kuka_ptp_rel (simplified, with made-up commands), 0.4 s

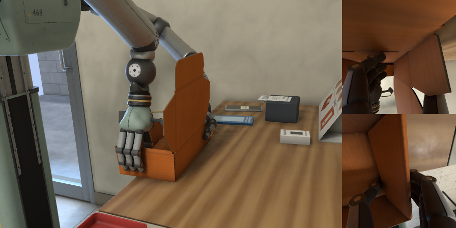R joints 92 9 -124 103 -70 -4 -83, 422 -102 793, -1 -23 -97, -8 -97 23, 41, tips 0 -46 147, 23 12 146, 0 13 147, -23 14 148. L joints 47 55 -81 96 -25 16 -55, 514 109 800, 21 -81 -55, 98 16 13, 47, tips 0 29 145, 23 -37 146, 0 -36 146, -23 -36 146. Torso joints 738. Base. Camera 793 -760 1135, -36 89 -28, 93 37 -5

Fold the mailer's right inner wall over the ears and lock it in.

R: PTP_REL {A1 1.03, A2 11.66, A3 1.56, A4 8.42, A5 8.76, A6 -4.90, A7 -4.90}
R: GRIP(18.7)
R: SET_thumb({thumb_x 0.0, thumb_y 19.4, thumb_z -8.4})
R: SET_index({index_x 0.0, index_y -8.9, index_z -3.9})
R: SET_middle({middle_x 0.0, middle_y -8.6, middle_z -4.0})
R: SET_ring({ring_x 0.0, ring_y -8.1, ring_z -3.4})
L: PTP_REL {A1 -0.08, A2 0.15, A3 0.01, A4 0.23, A5 0.11, A6 -0.08, A7 -0.04}
L: GRIP(53.0)
L: SET_thumb({thumb_x 0.0, thumb_y 15.1, thumb_z 0.6})
